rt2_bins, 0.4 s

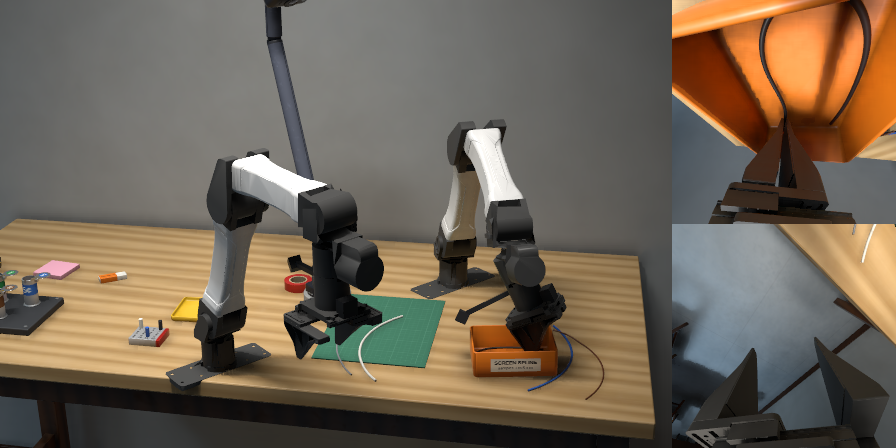R 366 -279 156, 1 0 -100, 0 100 0, 75. L 443 146 31, 41 22 -88, -48 87 0, 3. Camera 1642 -1156 952, -76 55 -35, 59 81 -3

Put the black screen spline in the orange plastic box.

0 128 128 128 128 128 128 0 125 126 120 131 129 86 146
